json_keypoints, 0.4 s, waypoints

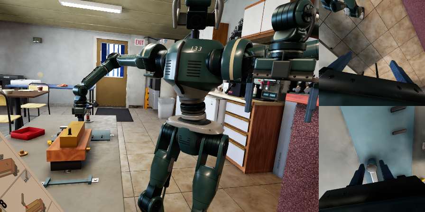R 273 -539 40, -2 1 -100, 62 78 0, 43. L 327 392 302, 0 0 -100, 0 100 0, 110. Base. Camera 843 443 373, -78 -60 -17, -61 79 7
{"right": {"points": [275.0, -540.9, 159.7, 253.5, -563.9, 39.7, 292.5, -514.7, 39.7]}, "left": {"points": [327.4, 391.9, 421.6, 327.5, 456.9, 301.6, 327.4, 326.9, 301.6]}, "base": [0.0, 0.0, 0.000]}

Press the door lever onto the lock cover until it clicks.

{"right": {"points": [275.0, -540.8, 149.7, 253.5, -563.9, 29.7, 292.5, -514.7, 29.7]}, "left": {"points": [327.5, 391.9, 421.5, 327.5, 456.9, 301.5, 327.4, 326.9, 301.5]}, "base": [-0.1, 0.1, 0.000]}
